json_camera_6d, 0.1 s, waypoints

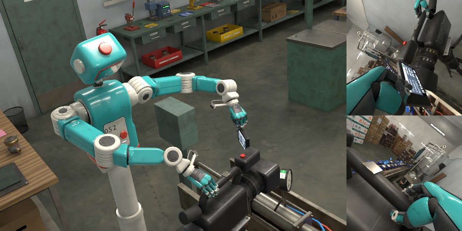R 120 234 1181, 45 76 47, 67 6 -74, 25, tips 10 13 82, 14 48 83, 3 47 83, -8 46 81, -18 48 72. L 240 51 1401, 17 91 38, -33 -31 89, 0, tips 14 -29 53, 12 -30 82, 4 -29 49, -7 -27 44, -15 -26 39. Camera 2224, -14 -87 -48
{"right": {"position": [0.120, 0.234, 1.181], "rotation": [0.595, -0.646, 0.477, 0.665, 0.064, -0.744], "gripper": 0.025, "thumb": [0.010, 0.013, 0.082], "index": [0.014, 0.048, 0.083], "middle": [0.003, 0.047, 0.083], "ring": [-0.008, 0.046, 0.081], "little": [-0.018, 0.048, 0.072]}, "left": {"position": [0.240, 0.051, 1.401], "rotation": [-0.930, 0.273, -0.245, -0.327, -0.312, 0.892], "gripper": 0.000, "thumb": [0.014, -0.029, 0.053], "index": [0.012, -0.030, 0.082], "middle": [0.004, -0.029, 0.049], "ring": [-0.007, -0.027, 0.044], "little": [-0.015, -0.026, 0.039]}}

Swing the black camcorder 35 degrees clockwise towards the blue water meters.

{"right": {"position": [0.119, 0.234, 1.181], "rotation": [0.594, -0.646, 0.479, 0.668, 0.064, -0.741], "gripper": 0.018, "thumb": [0.010, 0.020, 0.082], "index": [0.014, 0.046, 0.083], "middle": [0.003, 0.048, 0.083], "ring": [-0.008, 0.049, 0.080], "little": [-0.018, 0.050, 0.072]}, "left": {"position": [0.275, 0.046, 1.400], "rotation": [-0.923, 0.288, -0.255, -0.343, -0.315, 0.885], "gripper": 0.000, "thumb": [0.014, -0.030, 0.054], "index": [0.011, -0.031, 0.082], "middle": [0.004, -0.029, 0.050], "ring": [-0.007, -0.027, 0.044], "little": [-0.014, -0.026, 0.039]}}
